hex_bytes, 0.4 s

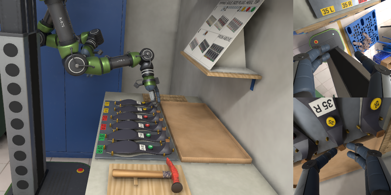R 89 452 1215, 37 92 13, 11 -18 98, 22, tips 0 -20 145, 12 19 147, -12 19 146. L -295 359 1329, 1 91 -42, -35 -39 -85, 58, tips 0 39 146, 12 -37 147, -12 -37 147. Base. Camera 1321, 3 33 94, 100 -9 0

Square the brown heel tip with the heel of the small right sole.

7FE7F87FC800800800E0E8008458008007BF8018007C97FF80080080080080080089B800800800800800800800800800800800800
